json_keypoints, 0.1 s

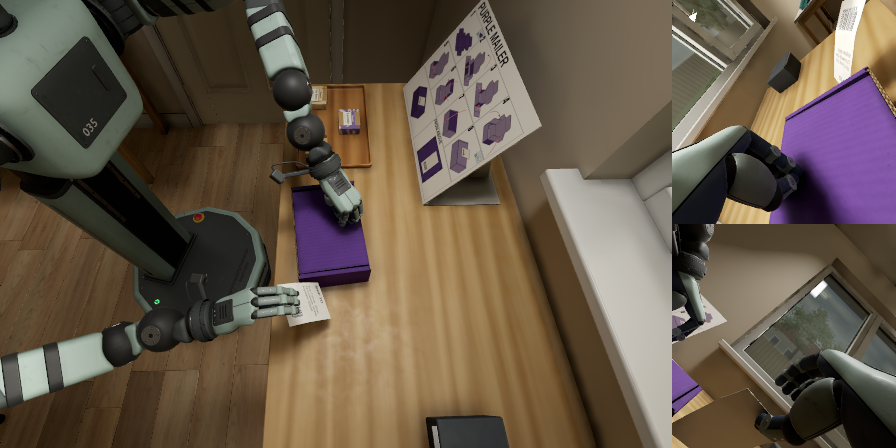R 539 -231 925, 78 36 -51, 49 16 86, 35, tips 13 15 104, 18 63 105, 3 63 105, -11 64 102. L 593 -27 865, 12 -8 -99, -81 57 -15, 0, tips 11 -36 100, 19 -41 105, 2 -39 103, -11 -42 102. Base. Camera 655 -360 1476, -11 46 -88, 97 23 0
{"right": {"points": [444.6, -273.8, 985.7, 525.3, -235.6, 900.9, 552.1, -226.7, 948.3], "thumb": [13.0, 15.1, 104.3], "index": [17.6, 62.9, 105.1], "middle": [3.1, 62.8, 105.3], "ring": [-10.6, 63.5, 102.0]}, "left": {"points": [578.5, -17.1, 984.1, 584.6, -21.6, 863.9, 600.7, -33.0, 866.9], "thumb": [11.2, -36.0, 100.5], "index": [19.0, -40.6, 105.1], "middle": [2.3, -38.8, 103.4], "ring": [-10.9, -42.3, 102.3]}, "base": [0.0, 0.0, 0.000]}

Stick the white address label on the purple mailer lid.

{"right": {"points": [444.3, -274.5, 1004.7, 525.2, -236.8, 919.8, 552.1, -228.3, 967.2], "thumb": [13.2, 15.1, 104.3], "index": [17.5, 63.0, 105.1], "middle": [3.2, 62.9, 105.2], "ring": [-10.6, 63.6, 102.0]}, "left": {"points": [579.2, -15.4, 986.3, 584.3, -19.2, 866.1, 600.5, -30.6, 868.8], "thumb": [10.3, -35.5, 101.0], "index": [18.9, -40.3, 105.0], "middle": [0.5, -43.0, 106.4]}, "base": [-0.1, 0.0, 0.000]}
